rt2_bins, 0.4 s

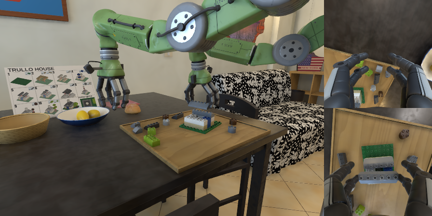R 427 -47 116, 4 -21 -98, -98 -21 0, 109, tips 18 -63 147, 18 62 147, -18 54 146, -18 -53 146. L 480 332 152, 0 0 -100, 96 26 0, 45, tips 19 30 147, 18 -30 147, -18 -31 147, -18 30 147. Base. Camera -137 540 303, 80 -54 -26, -56 -83 -1

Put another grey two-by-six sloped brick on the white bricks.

0 121 147 110 128 128 138 35 128 128 128 128 128 128 128 128 128 128 128 128 128 128 128 128 128 128 165 128 128 128 128 128 128 128 128 128 128 128 128 128 128 128
